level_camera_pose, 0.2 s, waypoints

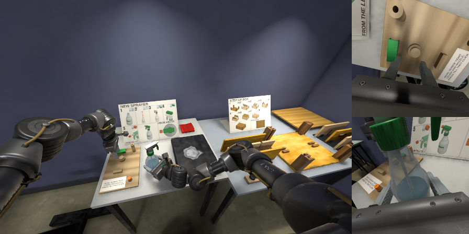R -141 605 397, -75 32 58, 61 0 79, 75. L -367 613 461, 0 100 0, 25 0 -97, 46. Base. Camera 1505, 0 58 81, 100 0 0
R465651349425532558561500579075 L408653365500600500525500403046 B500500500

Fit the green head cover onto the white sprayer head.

R465651349425533557561500579069
